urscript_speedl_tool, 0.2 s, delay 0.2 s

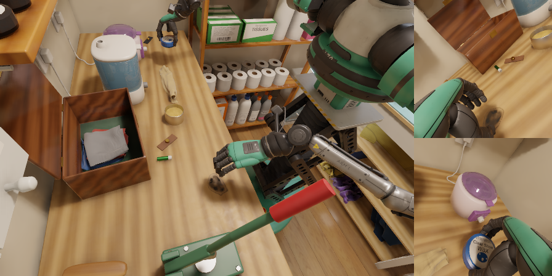R -136 484 956, -5 100 -6, -85 -1 53, 60, tips 15 8 124, 24 84 125, 6 82 125, -10 43 56, -22 42 51. L 117 529 330, -18 98 4, 98 18 6, 44, tips 15 -17 124, 21 -76 125, 4 -76 125, -13 -77 122, -28 -78 109. Base. Camera 614, 7 78 63, 100 -10 0

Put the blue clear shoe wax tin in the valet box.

speedl(in_tool([0.187, -0.119, -0.042, 0.05, 0.04, -0.67]), a=5) # right
rq_move(135) # right
set_thumb([0.000, 0.000, 0.000]) # right
set_index([0.000, 0.000, 0.000]) # right
set_middle([0.000, 0.000, 0.000]) # right
set_ring([0.000, 0.000, 0.000]) # right
set_little([0.000, 0.000, 0.000]) # right
speedl(in_tool([0.000, 0.000, 0.000, 0.00, 0.00, 0.00]), a=5) # left
rq_move(138) # left
set_thumb([0.000, 0.000, 0.000]) # left
set_index([0.000, 0.000, 0.000]) # left
set_middle([0.000, 0.000, 0.000]) # left
set_ring([0.000, 0.000, 0.000]) # left
set_little([0.000, 0.000, 0.000]) # left
set_base([0.000, 0.000, 0.00])
